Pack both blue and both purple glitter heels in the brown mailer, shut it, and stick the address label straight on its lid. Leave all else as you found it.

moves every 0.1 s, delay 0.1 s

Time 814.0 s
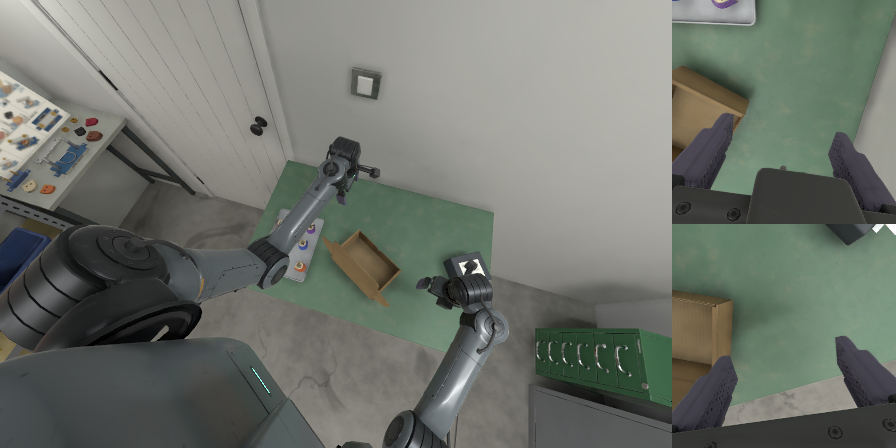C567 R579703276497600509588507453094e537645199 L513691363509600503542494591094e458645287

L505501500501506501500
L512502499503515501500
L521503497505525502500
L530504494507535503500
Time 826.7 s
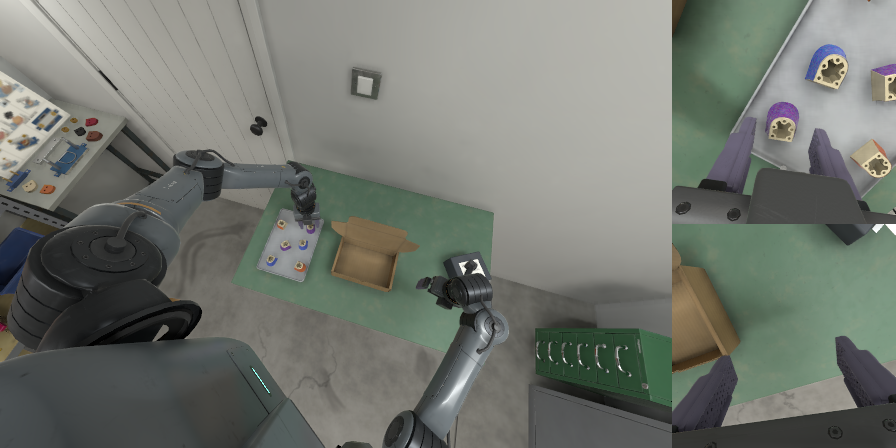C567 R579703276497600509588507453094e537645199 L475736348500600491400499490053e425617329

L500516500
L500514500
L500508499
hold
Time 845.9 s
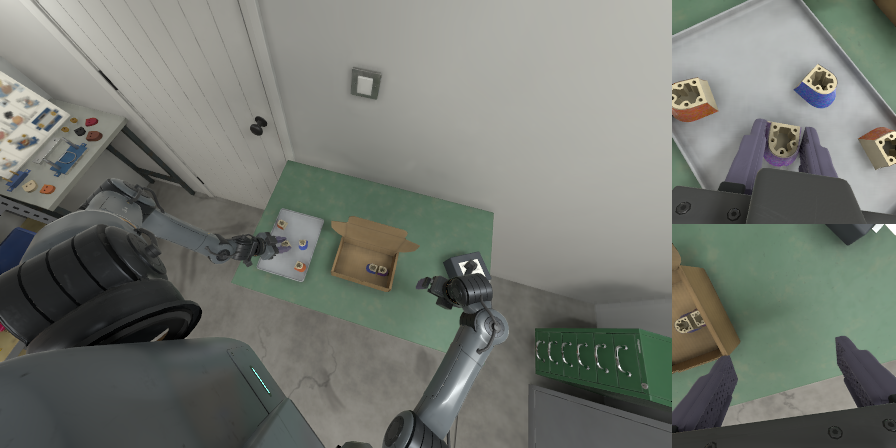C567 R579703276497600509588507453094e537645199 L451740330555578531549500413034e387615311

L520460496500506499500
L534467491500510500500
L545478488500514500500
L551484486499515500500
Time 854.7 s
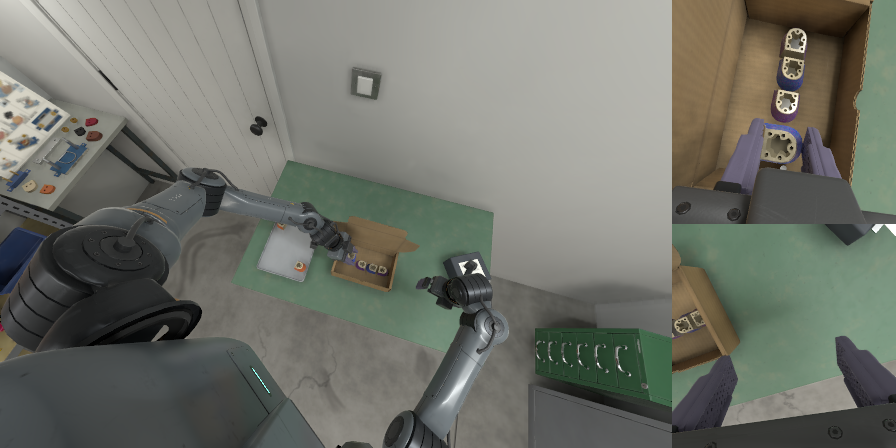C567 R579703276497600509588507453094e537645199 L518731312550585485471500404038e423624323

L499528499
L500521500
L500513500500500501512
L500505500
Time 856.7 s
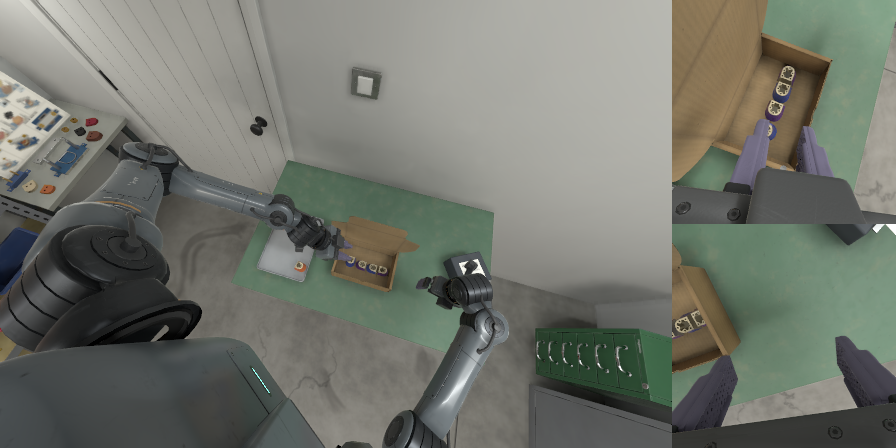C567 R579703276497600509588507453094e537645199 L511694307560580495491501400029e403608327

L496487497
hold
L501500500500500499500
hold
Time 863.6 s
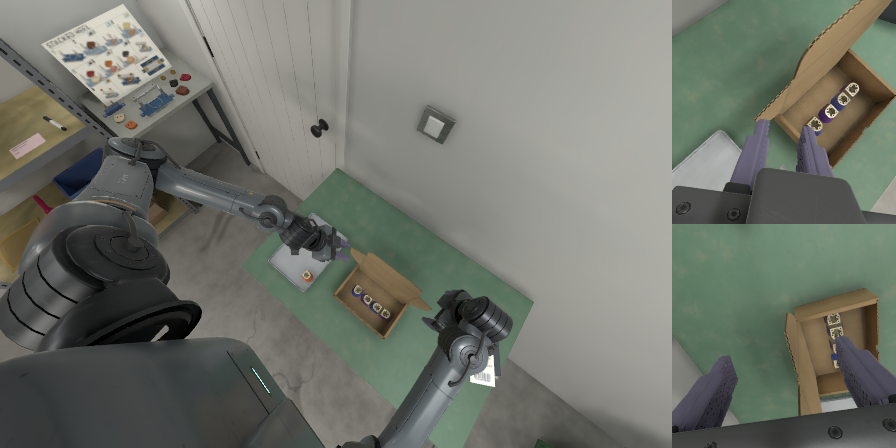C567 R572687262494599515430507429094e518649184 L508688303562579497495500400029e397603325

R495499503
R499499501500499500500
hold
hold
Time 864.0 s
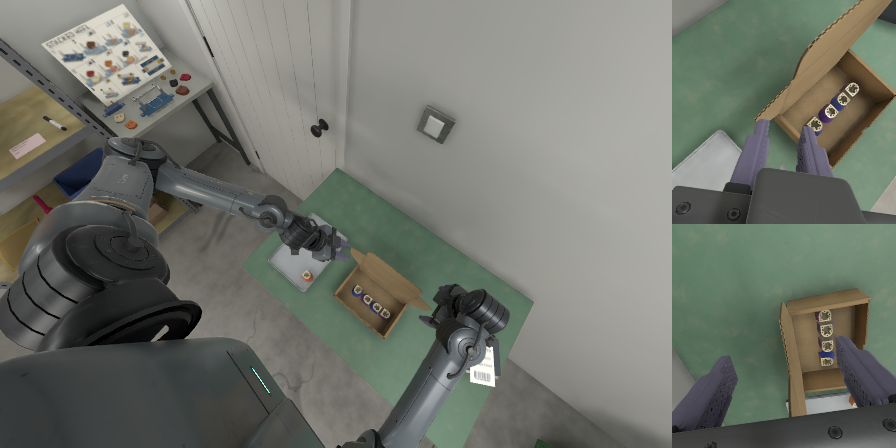C567 R570686263491599514435505424094e518649187 L508688303562579497495500400029e397603325

L500490500
L500480500
L500477501
L500480500
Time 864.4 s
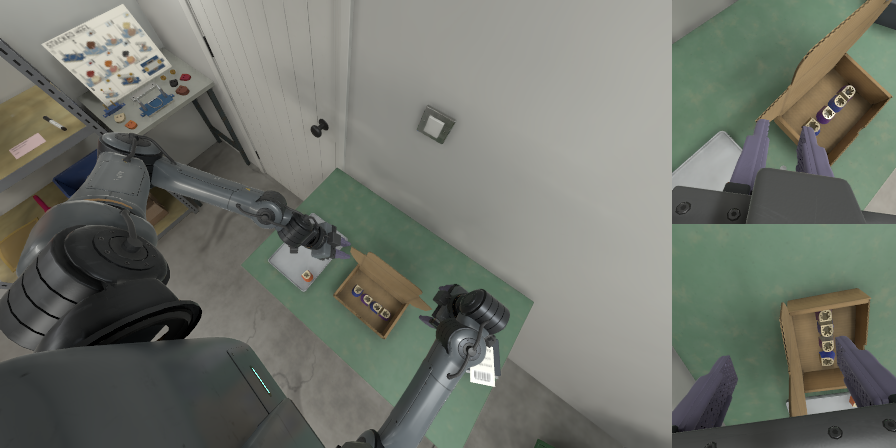C567 R570686263491599514435505424094e518649187 L508683303562579497495500400029e396601325

L500487499
hold
hold
hold
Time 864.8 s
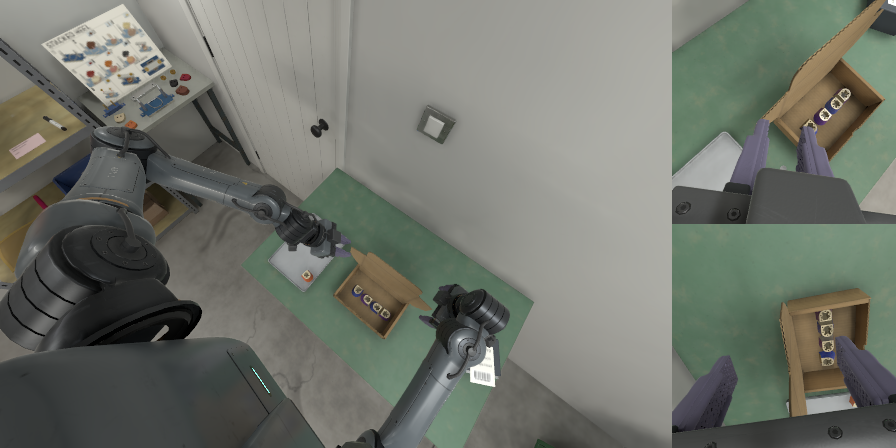C567 R570686263491599514435505424094e518649187 L508678303562579497495500400029e396598326

L501500500
L504499501501501499500
L509497502503502498500
L514495503506502497500
L520492504508503496500e507513497
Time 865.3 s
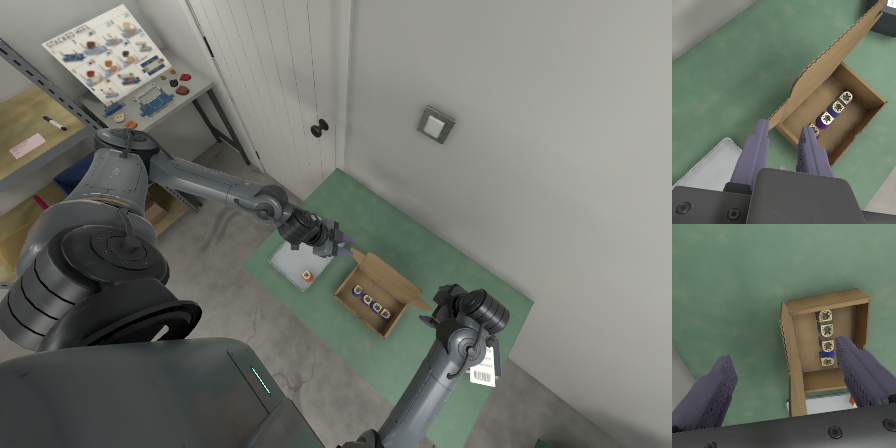C567 R570686263491599514435505424094e518649187 L511677304563577499493504400029e397599326

L525490505510504495500e508517495
L529488507512504494500e510520494
L532485510514503494500e512523493
L533482512516503494500e514525490
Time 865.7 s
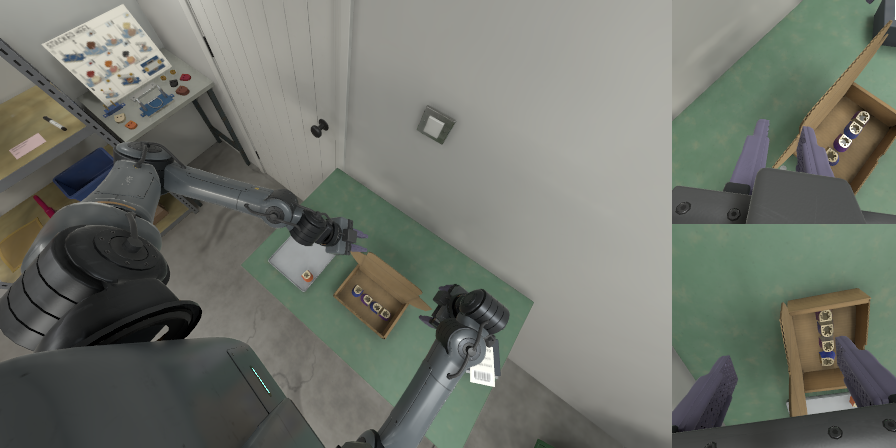C567 R570687263491599514435505424094e518649187 L522673307569572507489520403029e400606325

L534480513517502495500e516527488
L532479515517501497500e517529485
L529478518517499498500e518530482
L525479520517498500500e519531478
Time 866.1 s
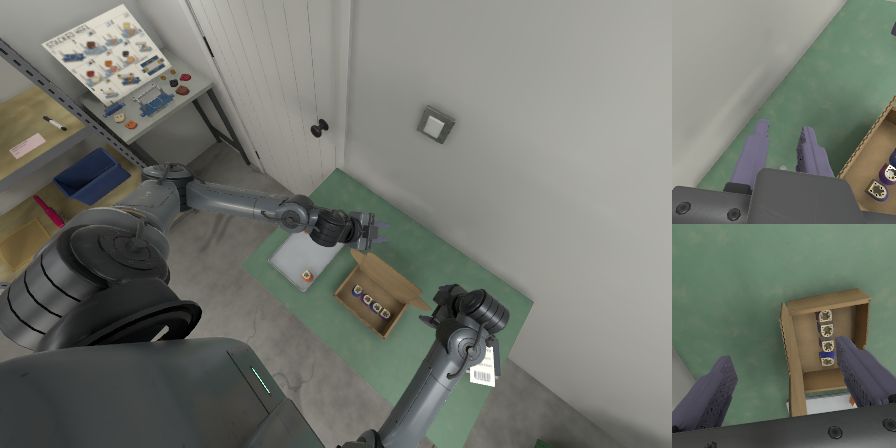C567 R570686263491599514435505424094e518649187 L537664313574563523489545411029e407618320

L520482522516497503500e520532475
L514485523515496506500e520531472
L507490523512495509500e521529469
L500496522509495511500e521527467
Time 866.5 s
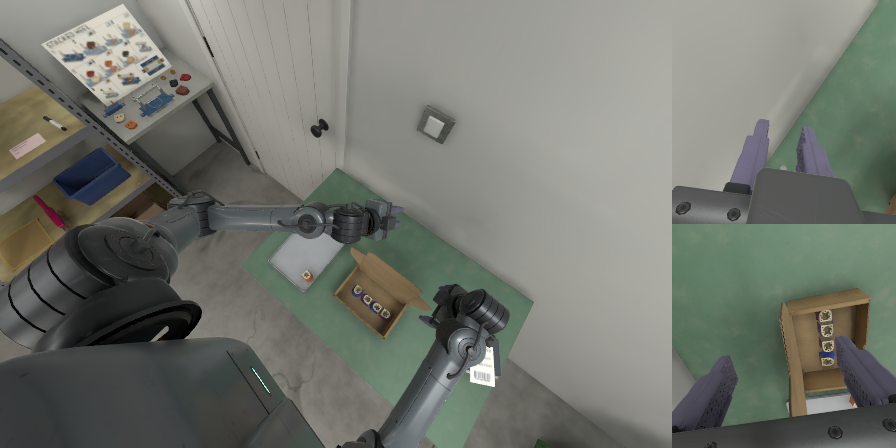C567 R570686263491599514435505424094e518649187 L545656323569561540489563424029e416631309

L494502520506496514500e520525466
L488508516503498516500e520522465
L483514511499499517500e519518464
L480519505495500517500e519515464
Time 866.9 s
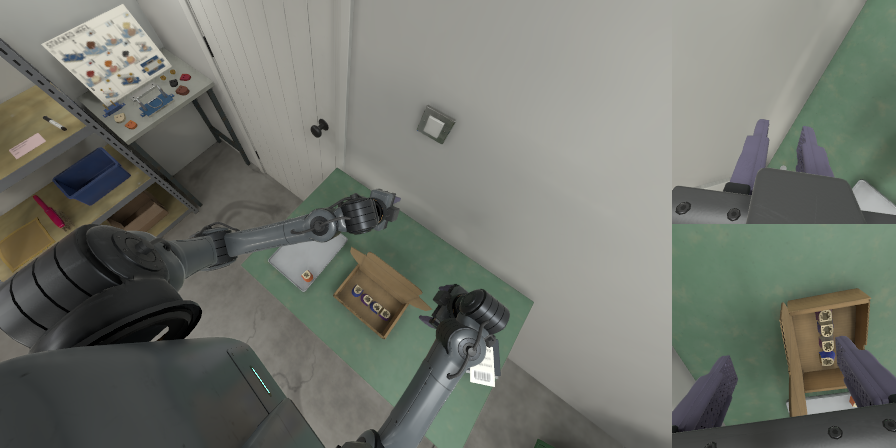C567 R570686263491599514435505424094e518649187 L541659331552571547478565427029e425643293

L478523498493502517500e518512465
L476526493490504516500
L476527486488506515500
L477526482487507513500e514505470
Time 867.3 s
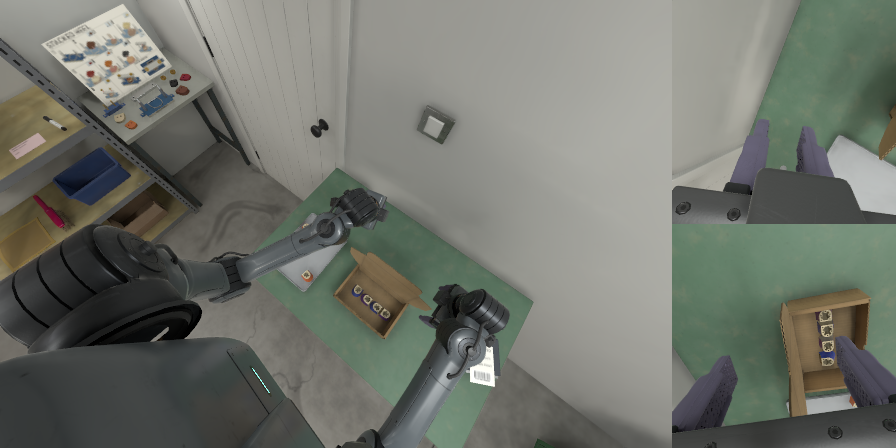C567 R570687263491599514435505424094e518649187 L531669329535587535461547421029e433649275

L479525479486507510500e514503470
L482523476485508508500e513502472
L484520475486508506500e512500476
L486517476487507504500e509500479
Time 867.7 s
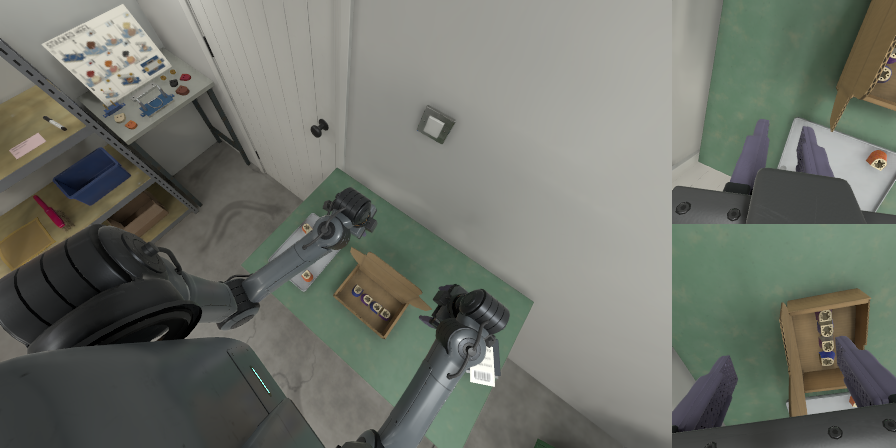C567 R570687263491599514435505424094e518649187 L522680319524596511446523419029e440651261

L488513478489506503500
L491510481491505502500
L493507486492504501500
L496505490495503501500
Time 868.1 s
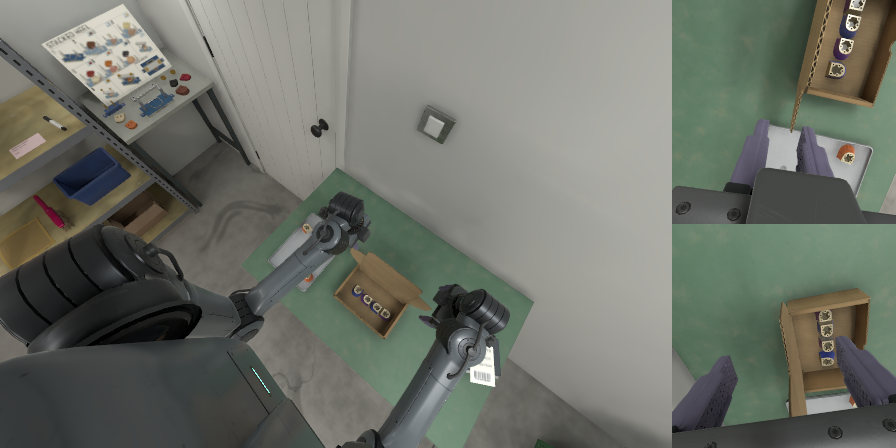C567 R570686263491599514435505424094e518649187 L517685310521598493438508422029e443650253

L498503494497502500500
hold
hold
R500505500499500501460 L501505501500500502500
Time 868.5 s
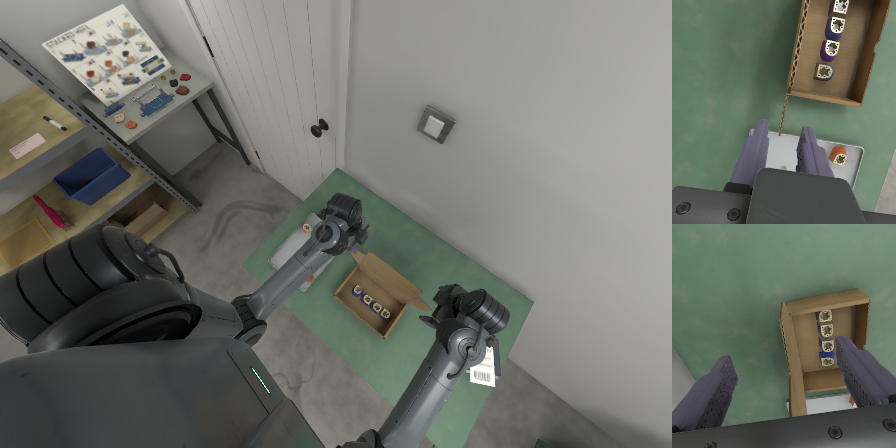C567 R570686263491599514435505424094e518649187 L516686308521597489436505423029e445650249

R500510501498500502460 L501510501499500503500
R500514501497500503460 L501514501498499502500
R500517501 L501516501497499502500
R500517500499500501460 L501516501
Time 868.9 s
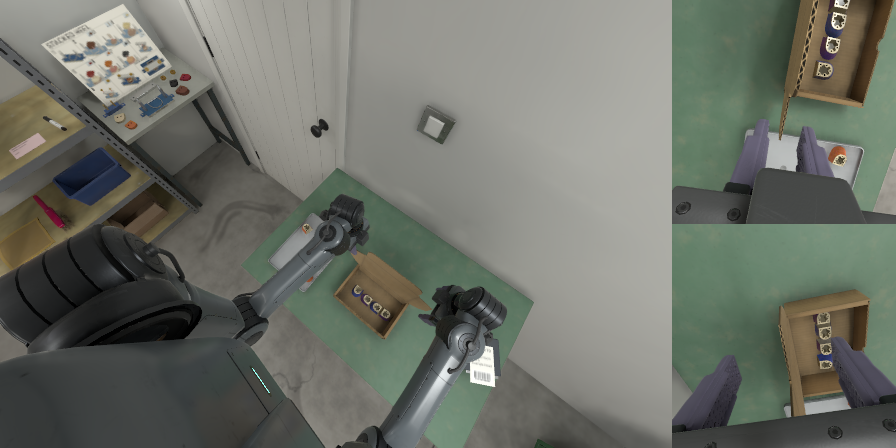C567 R570691264488599510435500424079e519648188 L517691309518598487437501422029e446650251

R501515500499500501460 L500515501
R500514500499500500473 L499515500
R500514500500500500500 L500514499
R500513499 L500512500
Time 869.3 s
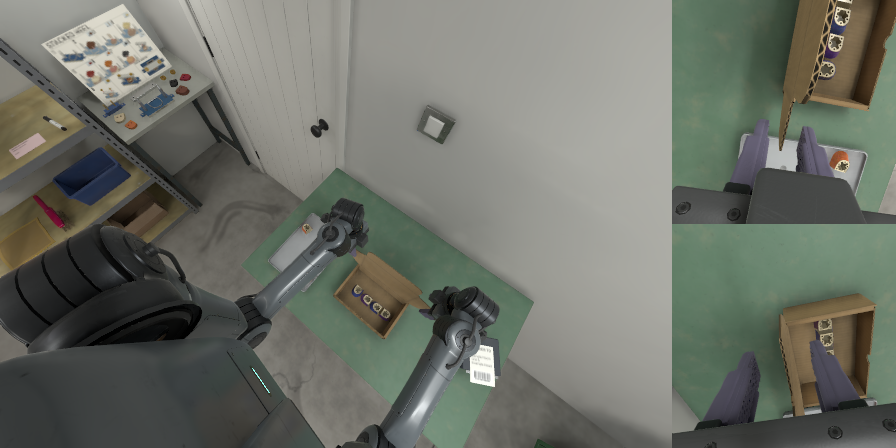C567 R570698264487599509435499424042e520648189 L517698309517598486437499422029e448649250

R500510500 L500510500
R500506500 L500505500
L500502500
hold
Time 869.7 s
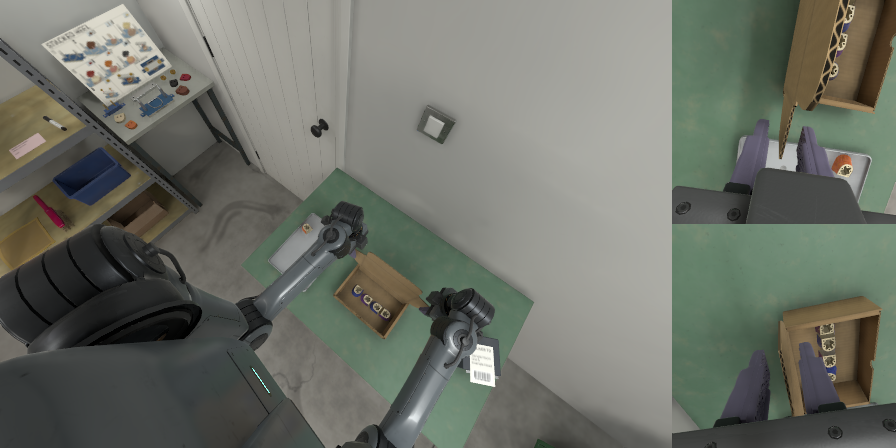C567 R570702264487599510435499424030e519648189 L517701309517598486437499422029e449649249

R500500500500500500470 L500500500500501500470
hold
hold
hold
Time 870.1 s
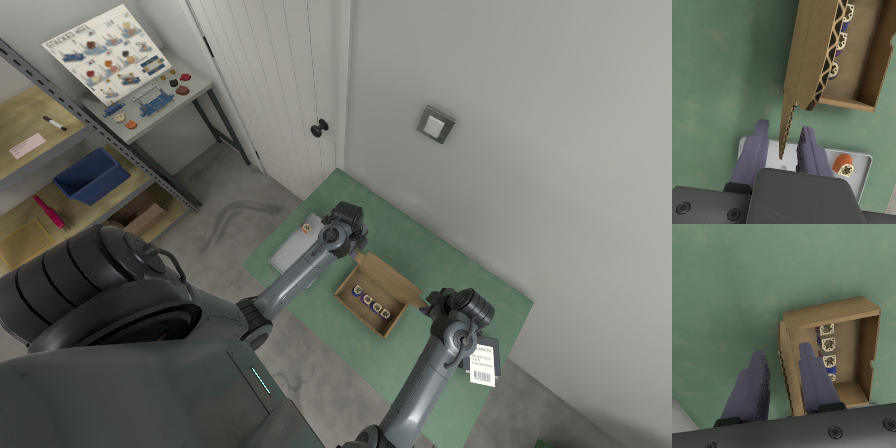C567 R570702264487599510435499424030e519648189 L517702309517598485436499423029e449649249

hold
hold
hold
hold
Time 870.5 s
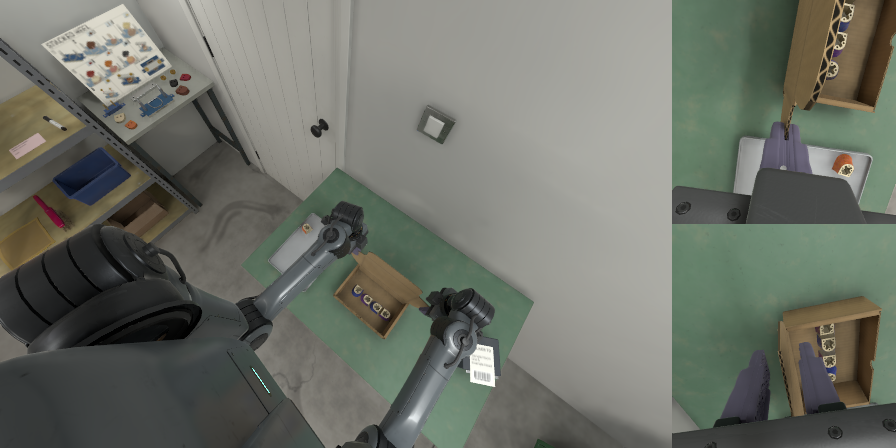C567 R570702264487599510435499424030e519648189 L517702309517598485436499423002e449649249

hold
hold
hold
hold
R499499499500504499500 L500500499500495500500
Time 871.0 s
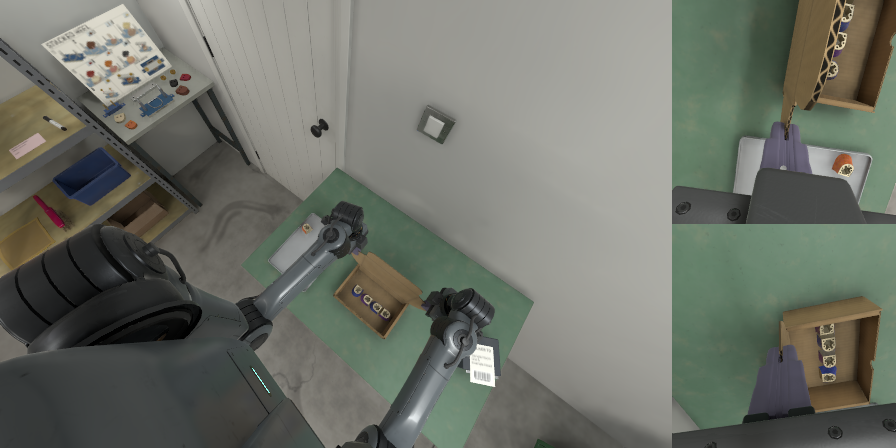C567 R570702264487599510435499424002e519648189 L517702309517598485436499423002e449649249

R498499498500509499500 L499499498500491500500
R497500497500513499500 L497500496500487500500
R496500497500516499500 L497500495500483500500
R495500496500518499500 L497500494500482500500
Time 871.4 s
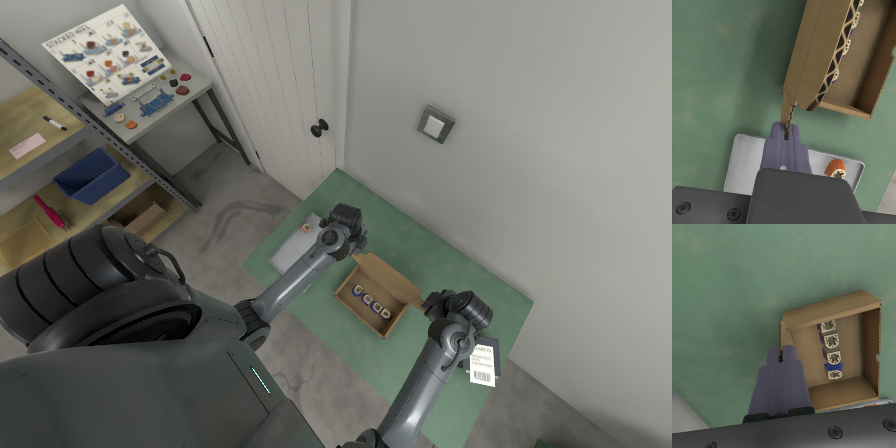C567 R569701263489599511427500432002e518649187 L516701308518598488446500416002e447649247

R494500496500518500500 L497500494501482500500
R494500497500518500500 L498500494501482500500
R494500497500519499500 L498500494501481499500
R494500497501519499500 L499500493501482499500
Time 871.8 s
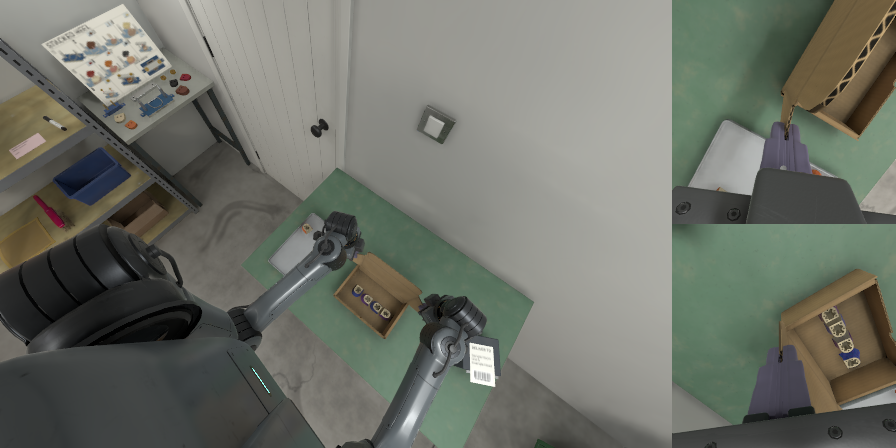C567 R567701261493599514411500454002e516649182 L515701305521597494471500404002e443649243

R494501497501518499500 L499500493500482499500
R493501498501518500500 L499501493500482499500e494499497
R493501498501518500500 L500501493501482499500e495499497
R493500498501518500500 L500500493501482499500
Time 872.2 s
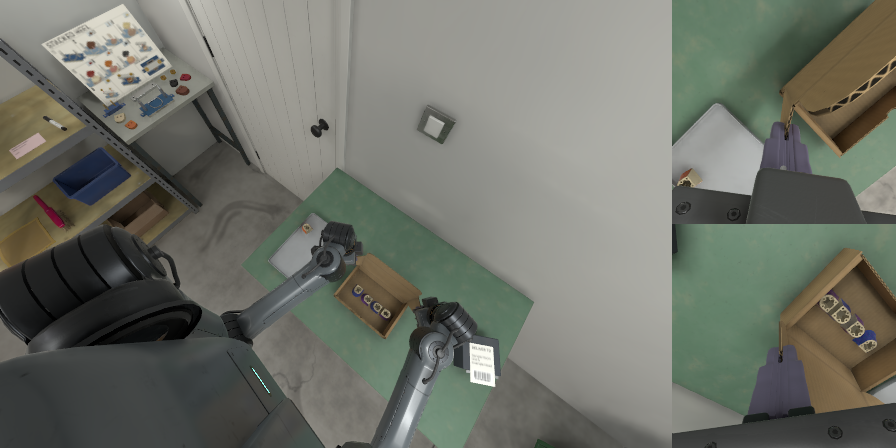C567 R564702260499599517402502481002e514650177 L514701303523597501499502400002e438649241

R493500499501518500500 L500500493500482499500
R493501500501518499500 L500501493500482498500
R493501500502517499500 L501501493501483498500
R493501498503517499500 L501501492502483497500
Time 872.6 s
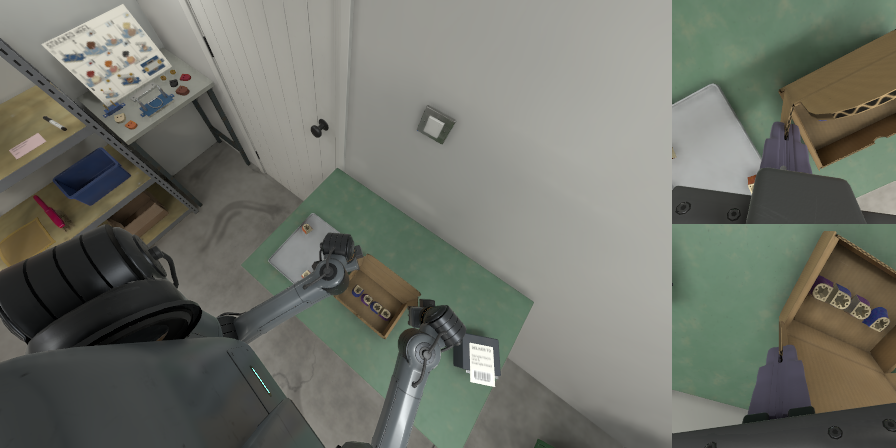C567 R561702260504598519400503508002e515650173 L514702300524597509526502404002e436649240

R492501499503517499500 L500501493502484497500
R492502499504518499500e496500496 L501501495501490498500e499498493
R493502500504516499500 Le498500499
R495501501503510499500 L499500500
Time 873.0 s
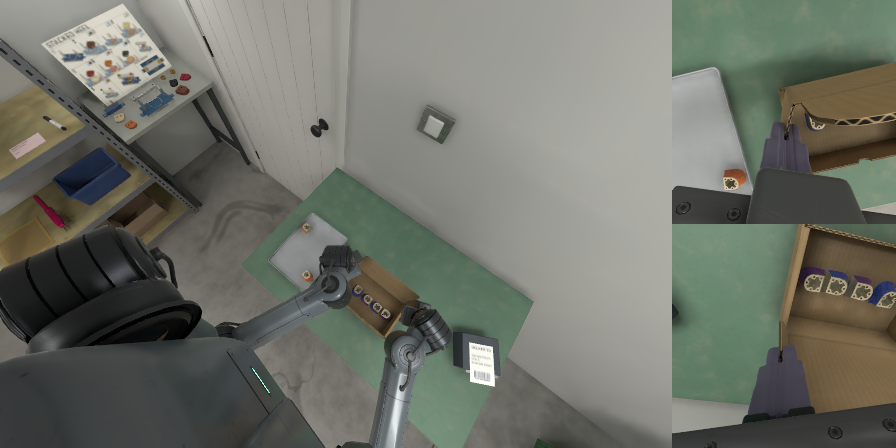C568 R558702259511597521406503535002e514651169 L514702297525595517547504412002e435647235

R498500500
hold
hold
hold
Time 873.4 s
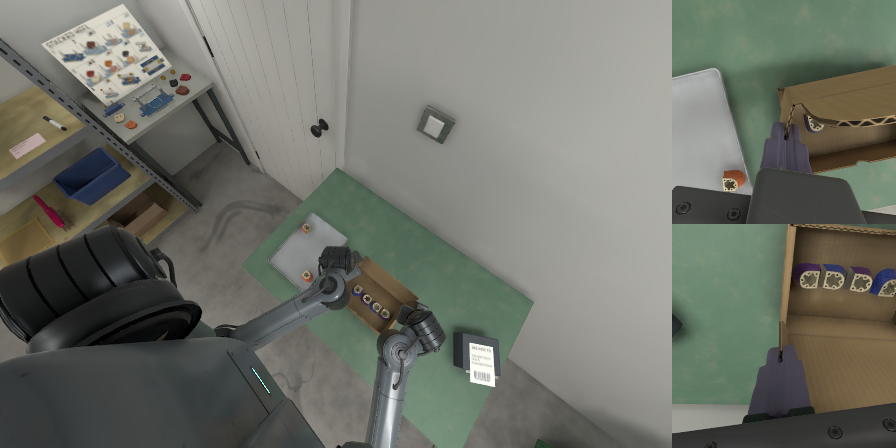C567 R557703259514597522410503543002e514651169 L514702297525595517547504412002e435647234

Le493503513
Le488504518
L499501499499498501500e490503514
L500502497499494500500e496501506
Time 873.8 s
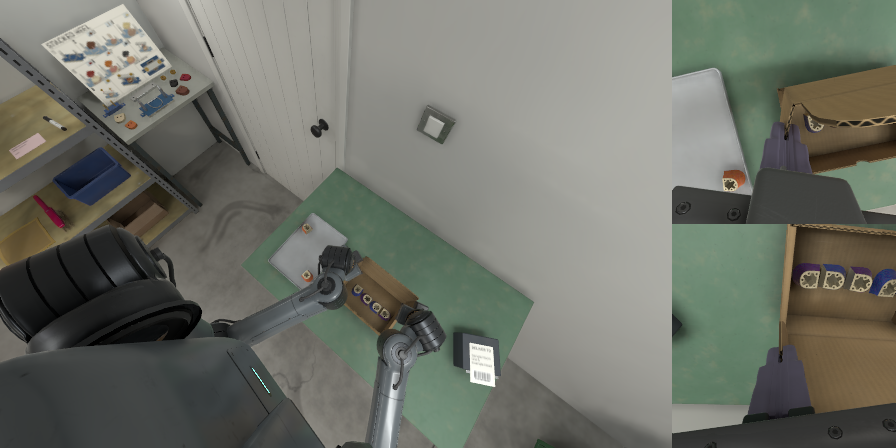C567 R557703259513597522410503543002e514651169 L514702297525595517547504412002e432648237

L500502495499492499500
L500502495499491499500
R498500501503503499500 L501502495500490499500
R495501500505510499500 L501502493501487497500
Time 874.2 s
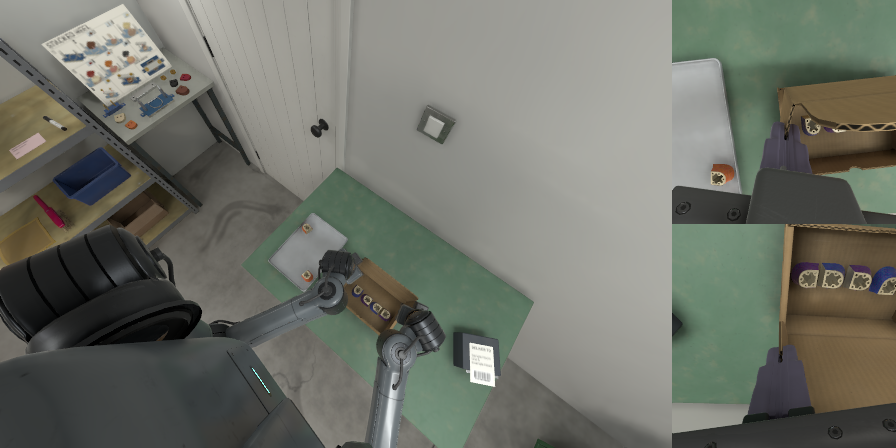C567 R557703259514596522410503543002e514651169 L514703295525595520558503418002e431648237

R492502500507514498500 L499503491502484495500e496495484
R491503499508516497500 L499504490503483494500e490495487
R490504499509516497500 L499505490504485493500e486495490
R490505497511515496500 L498506489505486492500e483494488
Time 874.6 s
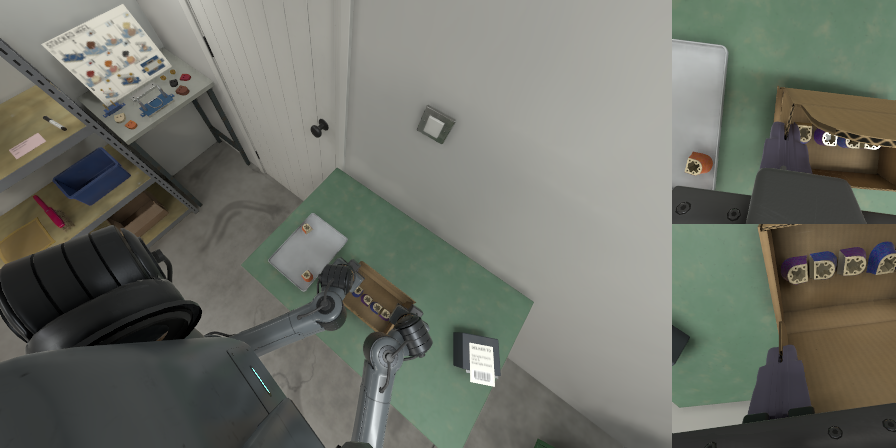C567 R554704259522594527421501562002e506650167 L514704292526591531576501435002e430646231

R490507495512512495500 L497508489506488490500
R490509493514510493500 L495510488508490489500
R490511492515507491500 L494511488510494488500
R491512491514502489500 L492513489512498489500
